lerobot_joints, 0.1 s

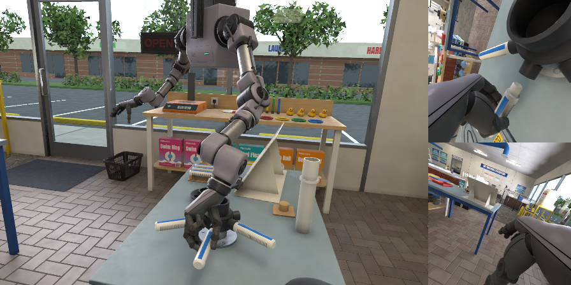R joints -51 58 106 -37 -39 133, 322 -525 213, 38 0 -93, 65 -71 26, 96, tips 15 -12 123, 26 105 124, 5 106 125, -16 106 122, -40 102 103. L joints 11 38 52 56 -43 -95, 440 643 75, 18 55 -82, -63 70 33, 20, tips 15 -27 124, 22 -61 125, 5 -62 125, -12 -43 56, -28 -40 51. Torso joints 602. Base. Camera 771 1147 497, -55 -80 -25, -83 56 4
{"right_j1.pos": -51.5, "right_j2.pos": 57.8, "right_j3.pos": 106.0, "right_j4.pos": -37.4, "right_j5.pos": -38.8, "right_j6.pos": 133.5, "right_grip.pos": 100, "right_thumb_x.pos": 15.0, "right_thumb_y.pos": -12.1, "right_thumb_z.pos": 123.1, "right_index_x.pos": 25.9, "right_index_y.pos": 105.4, "right_index_z.pos": 124.4, "right_middle_x.pos": 5.0, "right_middle_y.pos": 106.3, "right_middle_z.pos": 125.3, "right_ring_x.pos": -16.1, "right_ring_y.pos": 106.2, "right_ring_z.pos": 121.7, "right_little_x.pos": -39.7, "right_little_y.pos": 102.0, "right_little_z.pos": 103.2, "left_j1.pos": 11.4, "left_j2.pos": 37.7, "left_j3.pos": 52.4, "left_j4.pos": 55.7, "left_j5.pos": -42.7, "left_j6.pos": -95.2, "left_grip.pos": 21, "left_thumb_x.pos": 14.7, "left_thumb_y.pos": -27.1, "left_thumb_z.pos": 124.1, "left_index_x.pos": 21.7, "left_index_y.pos": -61.5, "left_index_z.pos": 125.0, "left_middle_x.pos": 5.0, "left_middle_y.pos": -62.4, "left_middle_z.pos": 124.9, "left_ring_x.pos": -11.8, "left_ring_y.pos": -43.2, "left_ring_z.pos": 55.8, "left_little_x.pos": -27.8, "left_little_y.pos": -40.4, "left_little_z.pos": 50.8, "t1.pos": 601.5, "forward.pos": 0.0, "left.pos": 0.0, "turn_left.pos": 0.0}

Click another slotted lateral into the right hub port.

{"right_j1.pos": -51.3, "right_j2.pos": 57.5, "right_j3.pos": 106.0, "right_j4.pos": -37.3, "right_j5.pos": -38.8, "right_j6.pos": 133.1, "right_grip.pos": 100, "right_thumb_x.pos": 15.0, "right_thumb_y.pos": -12.0, "right_thumb_z.pos": 123.1, "right_index_x.pos": 25.9, "right_index_y.pos": 105.4, "right_index_z.pos": 124.4, "right_middle_x.pos": 5.0, "right_middle_y.pos": 106.3, "right_middle_z.pos": 125.3, "right_ring_x.pos": -16.1, "right_ring_y.pos": 106.2, "right_ring_z.pos": 121.8, "right_little_x.pos": -39.7, "right_little_y.pos": 102.0, "right_little_z.pos": 103.2, "left_j1.pos": 11.3, "left_j2.pos": 37.1, "left_j3.pos": 51.0, "left_j4.pos": 56.0, "left_j5.pos": -41.2, "left_j6.pos": -96.1, "left_grip.pos": 5, "left_thumb_x.pos": 17.7, "left_thumb_y.pos": -57.0, "left_thumb_z.pos": 113.0, "left_index_x.pos": 20.7, "left_index_y.pos": -47.6, "left_index_z.pos": 120.0, "left_middle_x.pos": 5.0, "left_middle_y.pos": -47.1, "left_middle_z.pos": 117.9, "left_ring_x.pos": -11.7, "left_ring_y.pos": -43.3, "left_ring_z.pos": 55.8, "left_little_x.pos": -27.6, "left_little_y.pos": -40.5, "left_little_z.pos": 50.9, "t1.pos": 601.5, "forward.pos": 0.0, "left.pos": 0.0, "turn_left.pos": 0.0}
